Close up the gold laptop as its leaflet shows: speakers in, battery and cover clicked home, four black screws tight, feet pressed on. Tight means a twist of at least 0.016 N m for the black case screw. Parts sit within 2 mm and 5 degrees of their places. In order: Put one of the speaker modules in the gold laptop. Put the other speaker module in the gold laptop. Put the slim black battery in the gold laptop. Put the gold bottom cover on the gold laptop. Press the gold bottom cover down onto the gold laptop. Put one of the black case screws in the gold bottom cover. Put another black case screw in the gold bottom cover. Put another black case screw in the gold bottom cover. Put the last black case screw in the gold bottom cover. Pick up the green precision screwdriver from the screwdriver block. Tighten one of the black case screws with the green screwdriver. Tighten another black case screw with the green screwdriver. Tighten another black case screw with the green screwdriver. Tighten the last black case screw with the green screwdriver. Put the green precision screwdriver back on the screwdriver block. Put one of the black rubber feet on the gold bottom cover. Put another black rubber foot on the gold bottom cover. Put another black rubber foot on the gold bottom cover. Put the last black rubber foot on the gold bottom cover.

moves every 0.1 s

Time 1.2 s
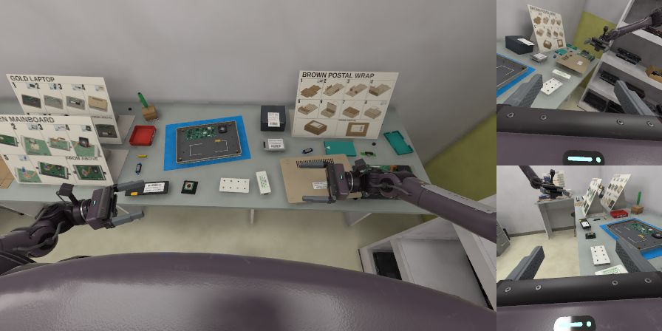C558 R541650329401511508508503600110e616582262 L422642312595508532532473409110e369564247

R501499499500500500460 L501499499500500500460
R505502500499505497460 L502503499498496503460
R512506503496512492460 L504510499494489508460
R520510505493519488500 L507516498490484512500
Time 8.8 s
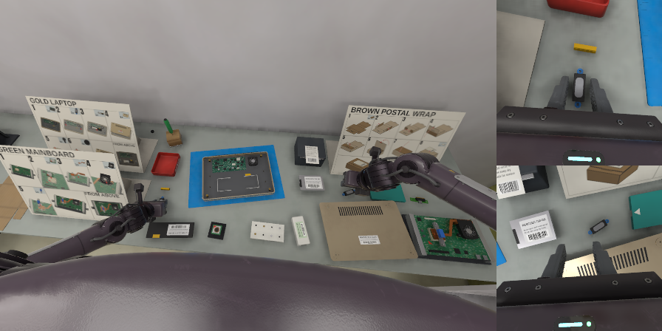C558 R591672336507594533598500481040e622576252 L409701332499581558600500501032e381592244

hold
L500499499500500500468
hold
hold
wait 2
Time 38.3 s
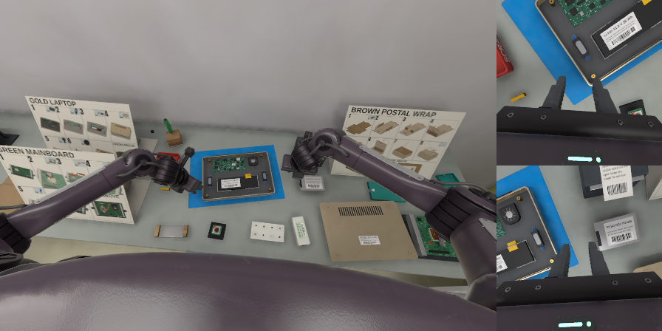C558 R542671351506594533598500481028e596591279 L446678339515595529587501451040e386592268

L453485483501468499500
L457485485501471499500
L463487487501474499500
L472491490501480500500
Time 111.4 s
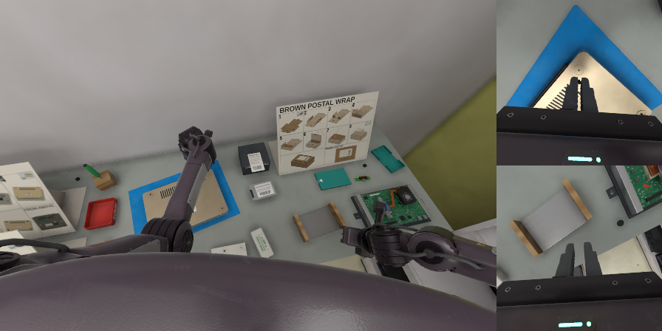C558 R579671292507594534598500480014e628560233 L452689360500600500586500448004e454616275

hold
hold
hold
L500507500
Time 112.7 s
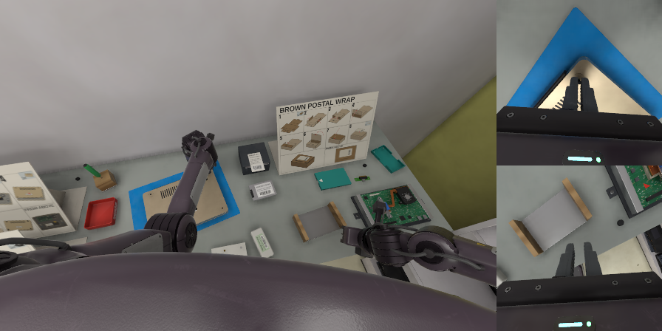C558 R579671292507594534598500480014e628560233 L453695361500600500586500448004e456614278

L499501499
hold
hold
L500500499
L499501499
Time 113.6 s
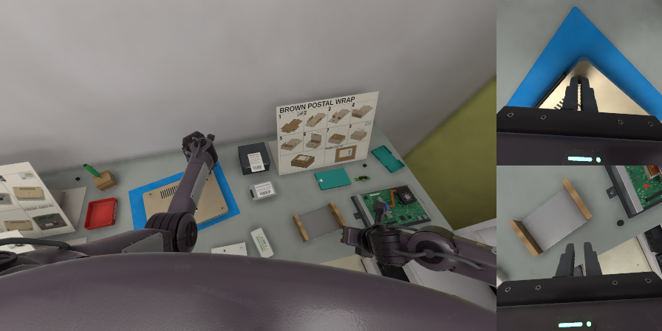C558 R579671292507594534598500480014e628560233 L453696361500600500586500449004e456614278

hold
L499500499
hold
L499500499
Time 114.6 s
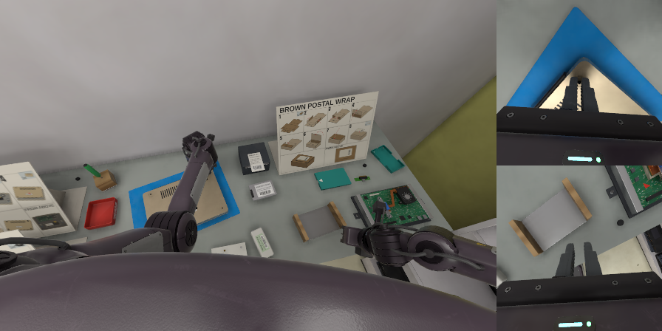C558 R579671292507594534598500480014e628560233 L453696361500600500586500449012e456614279

hold
hold
L499494498
L499482499
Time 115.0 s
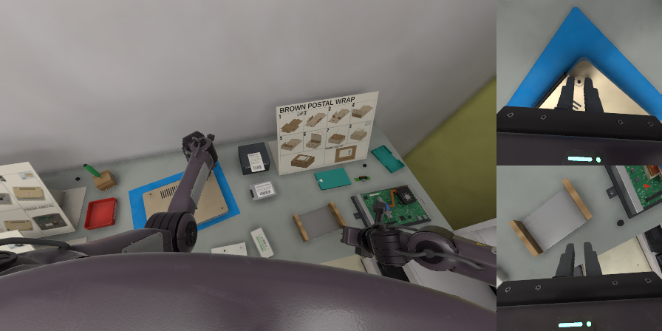C558 R579671292507594534598500480014e628560233 L453695361500600500586500448014e456614278

L499479500e494503497
hold
L499498498
L499499499
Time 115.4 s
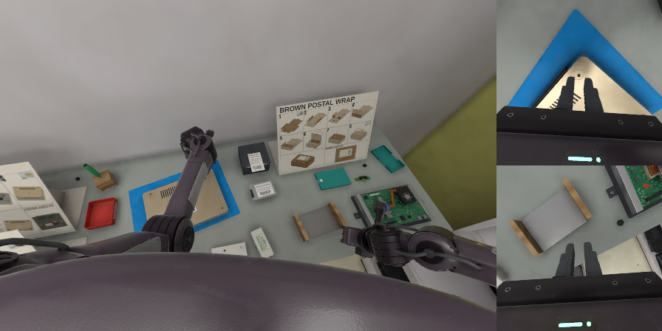C558 R579671292507594534598500480014e628560233 L453690361500600500586500449014e455615277

hold
L495491498502498499500
L490476497506494498500
L485463494509491498500
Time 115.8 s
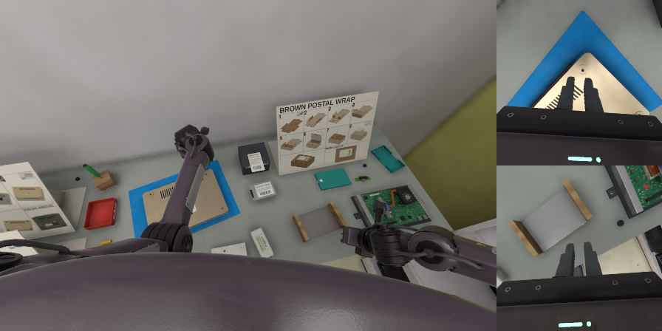C558 R579671292507594534598500480014e628560233 L450683360502600506589501454014e454617273

L481454493511490497500
L479451493513489496500
L479450494513489497500
L479449494512489497500
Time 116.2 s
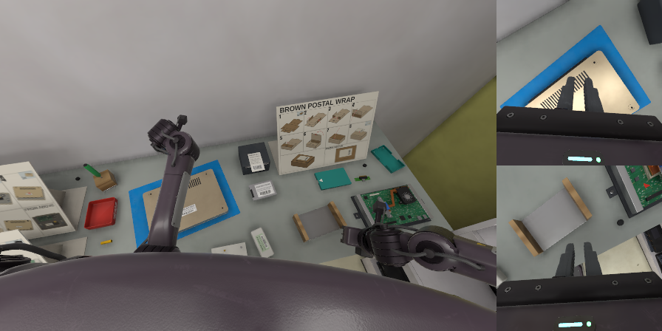C558 R579671292507594534598500480014e628560233 L442661358504596526595505470014e449621263

L479449494512488496500
L479449494512488496500
L479448493513488497500e480502490
L479450493512489497500e481500491
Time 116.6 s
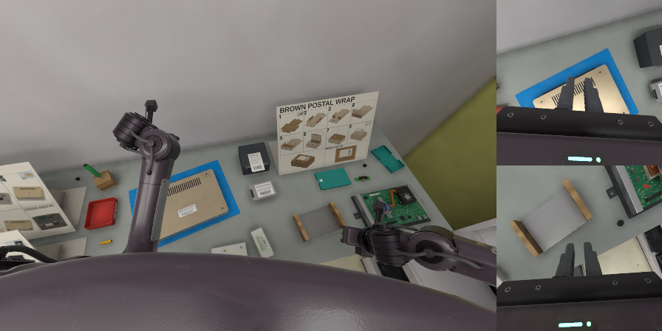C558 R579671292507594534598500480014e628560233 L433638355503589545599503488014e440623257

L480454494511490497500e480499496
L483463495509492497500
L488473496507494498500
L493484498504496499500
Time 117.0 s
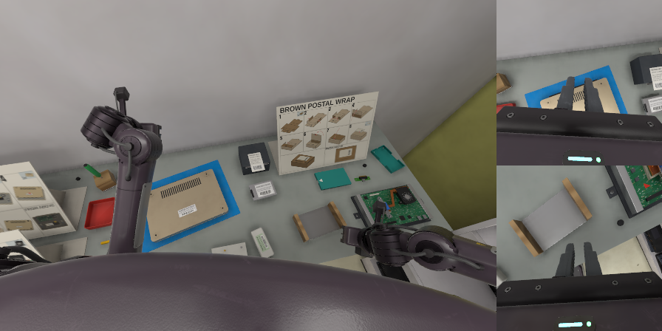C558 R579671293507594534598500480014e629560234 L427624354500583556600500500014e433622255

L497494499
hold
hold
B500503502
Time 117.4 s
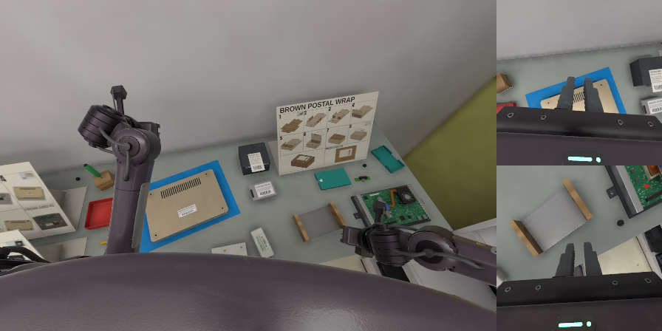C558 R579671293507594534598500480014e628560233 L427623354500583556600500500014e431622255

B498511508
L497500499 B496523516
B494535524
B492544531
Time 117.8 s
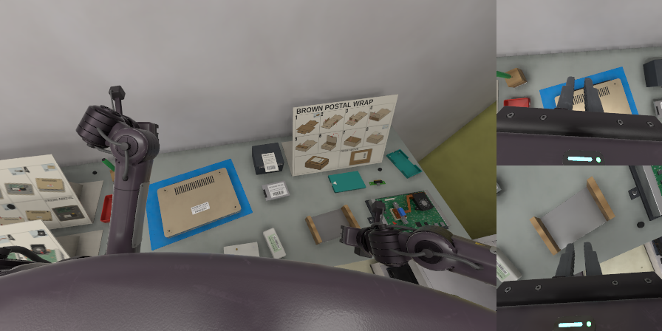C558 R577671292506594534598501480014e629560232 L425623354499583556600501500014e432622256

B490551536
B489556539
B489559541
B489558541
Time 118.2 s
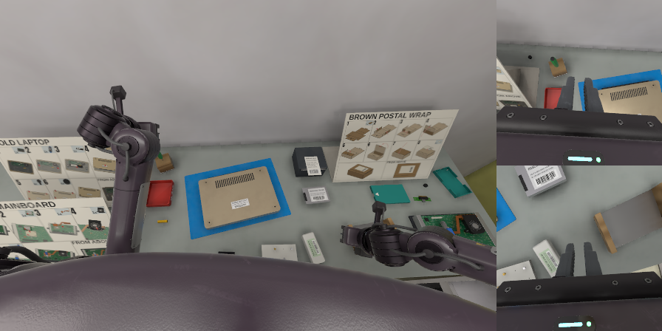C558 R579671292507594534598500480014e632560231 L426623354500583556600500500014e436622256

B489555539
B490549535
B492542529
B494532523
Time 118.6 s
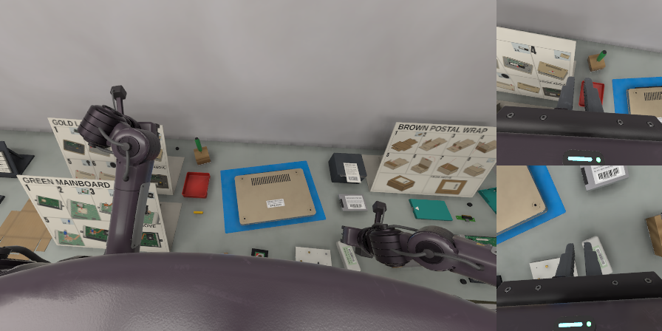C558 R580671292507594534598500480014e632560232 L427623354500583556600500500014e435622256

B496521515
B499510507
B501506504
B502513509
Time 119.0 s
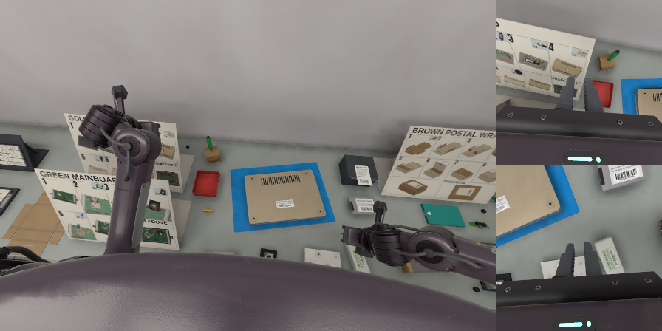C558 R579672293507594534598500480014e628560233 L427623354500583556600500500014e431622256

B503526518
B505537526
B506546532
B506553536
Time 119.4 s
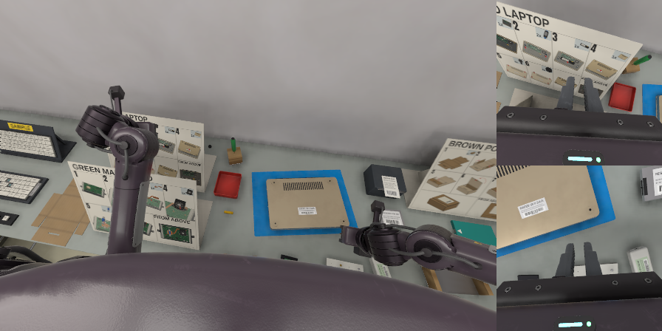C558 R577671293507594534598500480014e631561231 L425623354500583556600500500014e435622256

B506558539
B507559540
B506557540
B506554538
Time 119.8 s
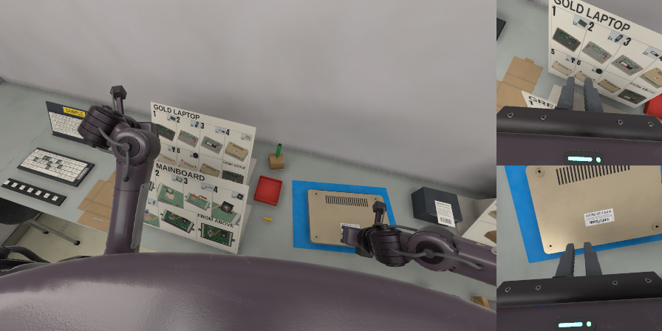C558 R579671292507594534598500480014e632560230 L427623353500583556600500500014e435622255

B505548534
B505540528
B504531522
B503520514
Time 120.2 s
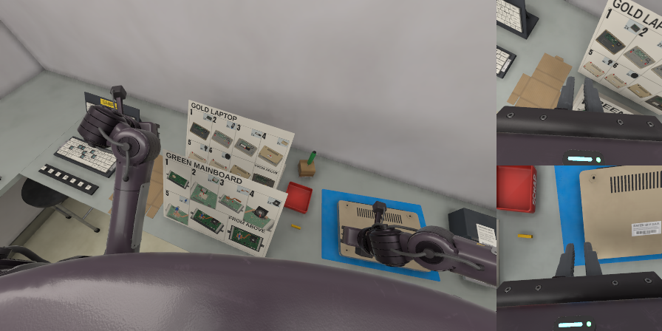C558 R580671292507594534598500480014e632560232 L427623353500583556600500500014e435622255

B501508506
hold
hold
hold
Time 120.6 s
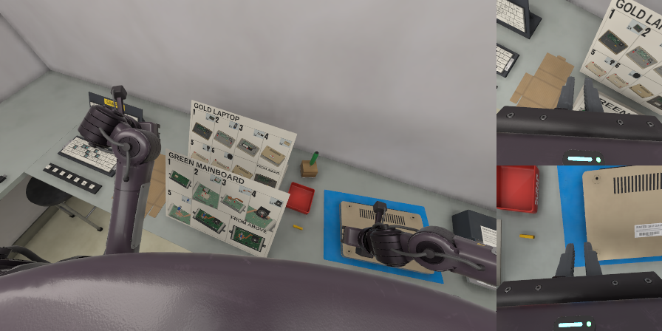C558 R579671292507594534598500480014e628560234 L426623354500583556600501500014e430622255

hold
hold
hold
hold
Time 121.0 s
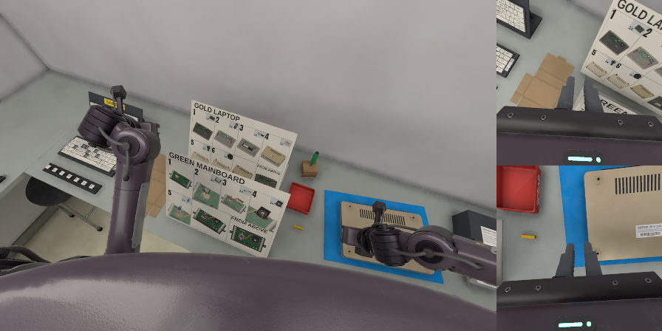C558 R579671292507594534598500480014e629560233 L427623354500583556600500500014e432622255

hold
R497497513498497500526
R492495529496493500500
R490493540494491499500
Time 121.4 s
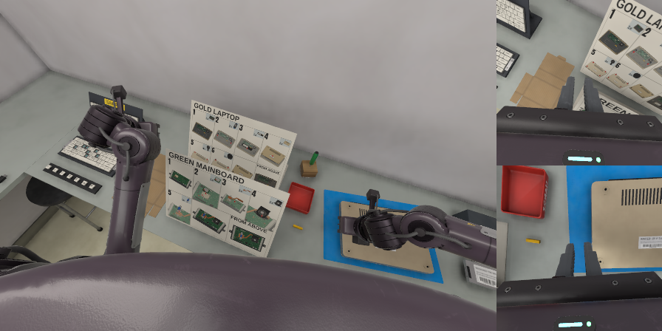C558 R577670301504595531599500487014e627563238 L426623354500583556600500500014e431622256

R488491545493490499500
R488490547493489499500
R488491546494489499500
R489491545494489499500
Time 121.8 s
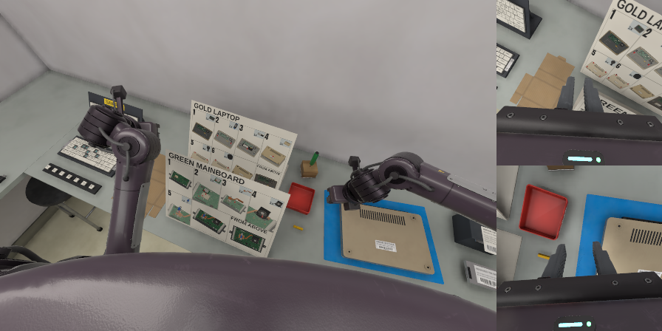C558 R572666322501598521600498504040e622573254 L427623354500583556600500500014e431622255

R489491546493489499500
R488491546493489499500
R488490547494490499500
R489490546494490499500
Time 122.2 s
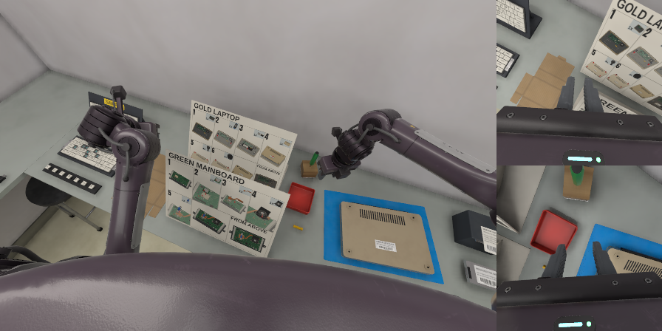C558 R567663343499599511598498521040e610577274 L426623353500583556600500500014e431622254

R489491544493489499500e462487548
R490492541494490499500e459482546
R493491538496492499500
R494493526497494499500
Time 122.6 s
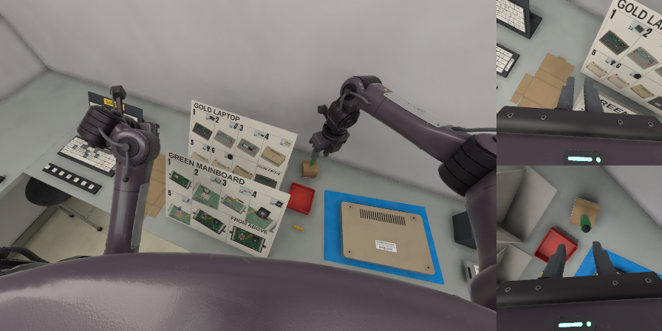C558 R564659361499600502594500535040e594571292 L427623353500583556600500500014e431622254

R496495516498496499500
R499498507499498500500
hold
hold
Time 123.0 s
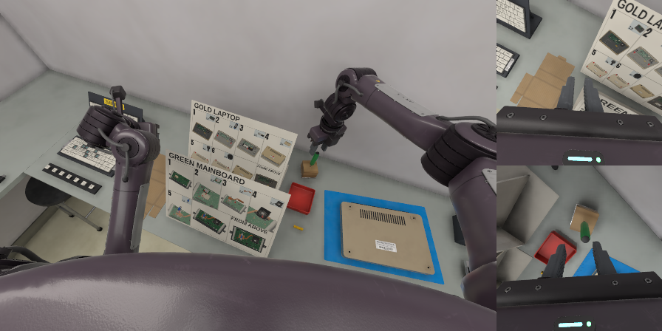C558 R563659364499600500593501537040e587570297 L427623353500583556600500500014e431622254

hold
hold
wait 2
R501499498
hold
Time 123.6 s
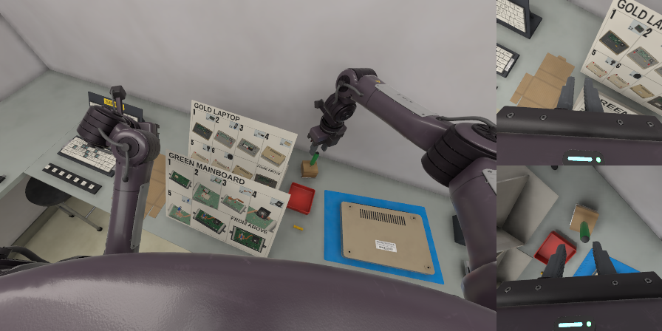C558 R563659364499600500593500537040e587570297 L427623353500583556600500500014e431622254

hold
hold
R502505500501500500500
R504510502
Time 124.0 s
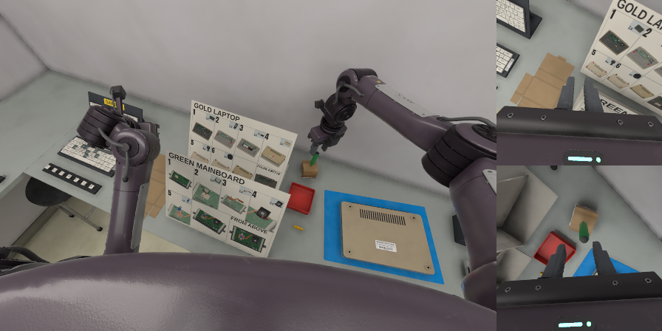C558 R564660364499600501593500537040e587570297 L427623353500583556600500500014e431622254

R504516503502500500500
R503521504
R502526502
R501528500
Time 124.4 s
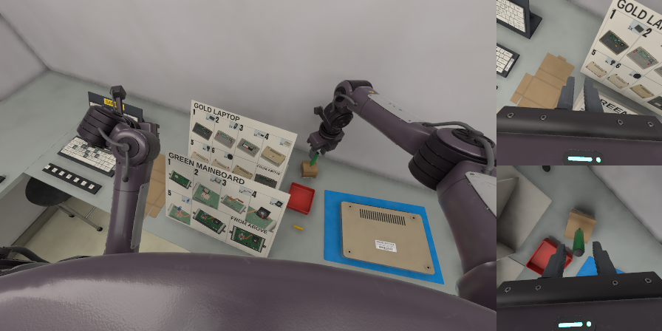C558 R565669366499600502593500537040e582574298 L426623353500583556600500500014e431622254

R500526499
R499522498
R500514499
R500509498501500500500
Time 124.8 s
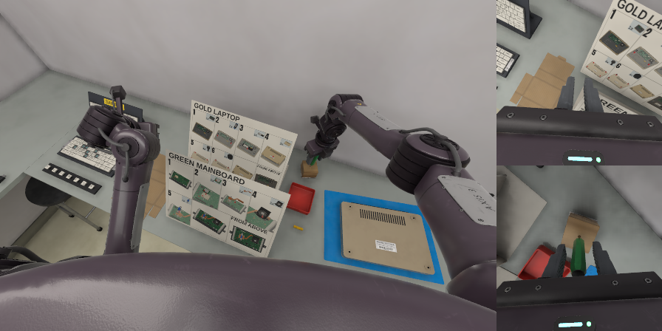C558 R565679367499600502593500537040e575578298 L427623353500583556600500500014e431622254

hold
R500500497
hold
R500498498500500500460
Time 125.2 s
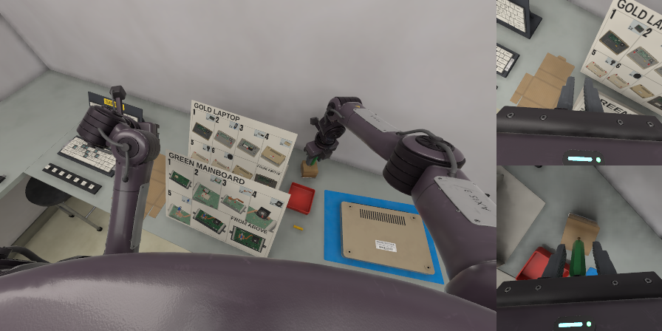C558 R565681367499600503593500537040e574579298 L427623353500583556600500500014e431622254

hold
hold
R500499497
hold
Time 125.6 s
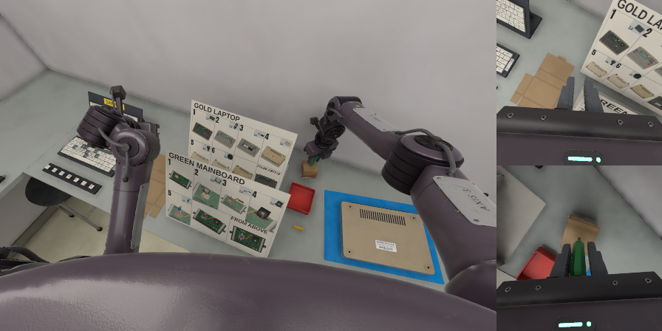C558 R565681367499600503593500537017e574579298 L427623353500583556600500500014e431622254

hold
hold
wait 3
R500498496
R500498495
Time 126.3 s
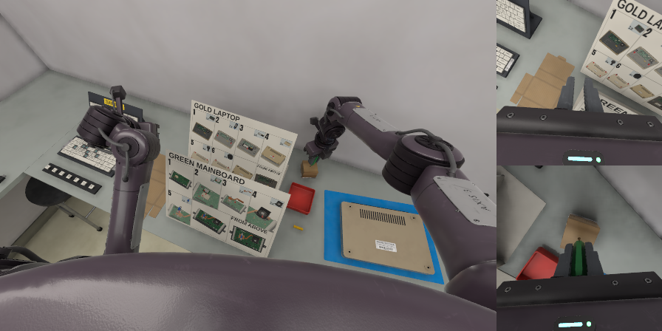C558 R565681367499600503593499537017e575579298 L427623353500583556600500500014e431622254

hold
hold
R500490496
R500481496
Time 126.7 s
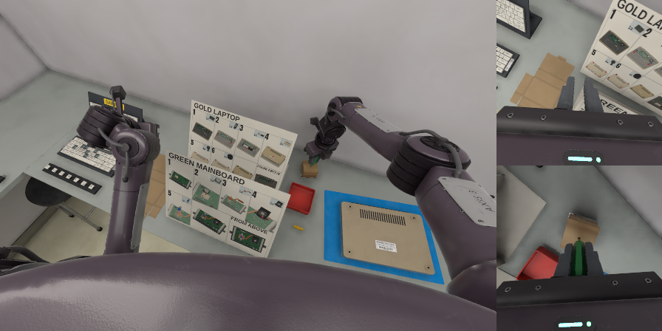C558 R565679366499600503593499537017e577578297 L427623353500583556600500500014e431622254

R501474496
R500472496
R500473497
R500476497
